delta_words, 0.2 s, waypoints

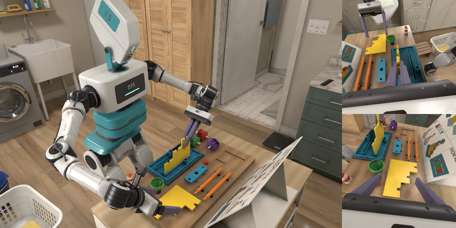R -47 750 638, 49 71 51, 73 0 -68, 116. L 41 692 915, -49 70 -52, -73 0 68, 8. Camera 832, -2 51 86, 100 3 0

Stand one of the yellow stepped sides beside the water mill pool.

R right 5 down 18 away 6 L right 0 tipaway 0 close 7
